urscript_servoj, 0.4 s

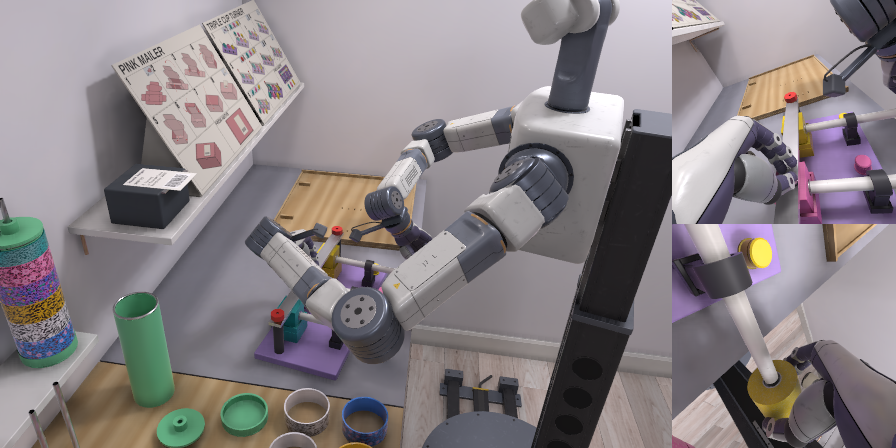R joints 66 14 -97 101 95 -100 151, 271 3 76, -70 30 -65, 9 -86 -50, 50, tips 15 13 124, 24 78 126, 7 79 125, -10 42 56, -22 42 51. L joints 44 47 -51 89 105 -64 -39, 513 152 124, -23 -30 -93, -42 89 -18, 3, tips 15 -38 124, 24 -56 126, 6 -56 125, -10 -41 66, -21 -39 59. Torso joints 728. Base. Camera 4 1099 861, 37 -78 -50, -90 -43 1
servoj([1.1470, 0.2447, -1.6851, 1.7714, 1.6627, -1.7453, 2.6438]) # right
rq_move(121) # right
set_thumb([0.015, 0.013, 0.124]) # right
set_index([0.024, 0.078, 0.126]) # right
set_middle([0.007, 0.079, 0.125]) # right
set_ring([-0.010, 0.042, 0.056]) # right
set_little([-0.022, 0.042, 0.051]) # right
servoj([0.7637, 0.8141, -0.8845, 1.5586, 1.8248, -1.1105, -0.6745]) # left
rq_move(247) # left
set_thumb([0.015, -0.038, 0.124]) # left
set_index([0.024, -0.056, 0.126]) # left
set_middle([0.006, -0.056, 0.125]) # left
set_ring([-0.010, -0.041, 0.066]) # left
set_little([-0.021, -0.039, 0.059]) # left
set_torso([0.728])
set_base([0.000, 0.000, 0.0000])

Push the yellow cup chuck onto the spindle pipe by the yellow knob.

servoj([1.1529, 0.2357, -1.6795, 1.7284, 1.6695, -1.7572, 2.6072]) # right
rq_move(160) # right
set_thumb([0.017, 0.044, 0.117]) # right
set_index([0.022, 0.063, 0.123]) # right
set_middle([0.006, 0.063, 0.121]) # right
servoj([0.7493, 0.8008, -0.8949, 1.5257, 1.8209, -1.1105, -0.6988]) # left
rq_move(212) # left
set_thumb([0.009, -0.025, 0.126]) # left
set_middle([0.006, -0.057, 0.126]) # left
set_torso([0.727])
set_base([0.000, 0.000, 0.0001])
